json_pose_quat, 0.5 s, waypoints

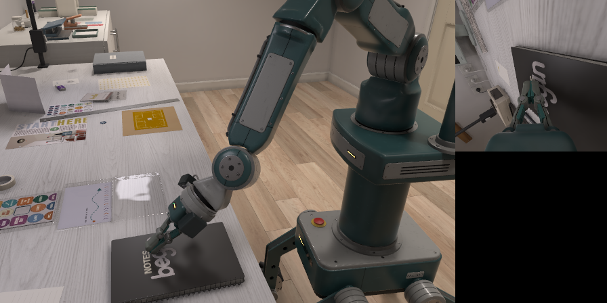R 607 345 27, 74 9 -67, -66 -9 -74, 0. Base. Camera 542 860 476, -11 -88 -46, -99 12 0
{"arm": {"position": [0.607, 0.345, 0.027], "rotation": [0.304, -0.688, 0.602, -0.270], "gripper": 0.000}, "base": [0.000, 0.000, 0.000]}

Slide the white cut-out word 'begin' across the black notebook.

{"arm": {"position": [0.587, 0.342, 0.023], "rotation": [0.301, -0.689, 0.602, -0.269]}}
